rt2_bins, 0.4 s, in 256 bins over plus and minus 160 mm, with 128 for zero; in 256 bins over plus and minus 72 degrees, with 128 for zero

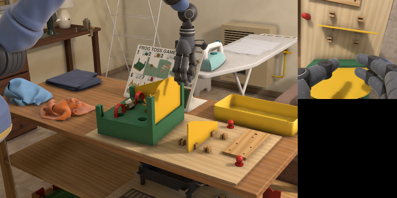R 499 -782 275, -6 2 -100, -96 26 6, 32, tips 0 -28 177, 15 26 178, -15 26 178. Base. Camera -1088 -1122 807, 89 28 -35, 29 -96 -4

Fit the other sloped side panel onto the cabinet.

0 101 111 111 128 128 188 202 128 128 128 128 128 128 128 128 128 128 128 128
